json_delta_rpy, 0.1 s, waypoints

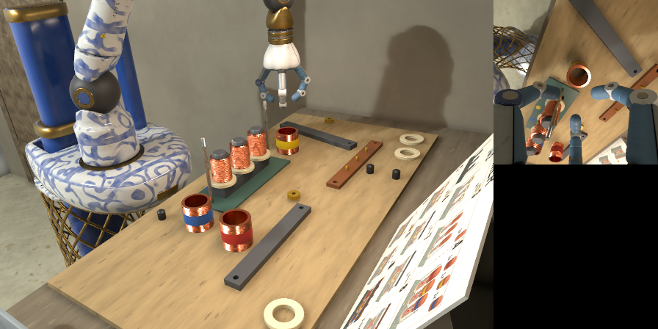R 335 344 147, 0 -1 -100, 98 18 0, 50, tips 0 -33 134, 29 16 134, -29 16 134. Base. Camera 993 -407 498, -65 60 -46, 71 70 -9

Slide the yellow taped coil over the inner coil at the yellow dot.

{"arm": {"position": {"x": -1.1, "y": 10.8, "z": -43.9}, "rotation": {"roll": 0.6, "pitch": -0.2, "yaw": 0.1}, "grip": 0.36, "thumb": {"thumb_x": 0.0, "thumb_y": 0.1, "thumb_z": 0.0}, "index": {"index_x": 0.1, "index_y": 0.2, "index_z": 0.1}, "middle": {"middle_x": -0.5, "middle_y": -0.6, "middle_z": 0.7}}, "base": {"forward": 0.2, "left": -0.1, "turn_left": 0.0}}
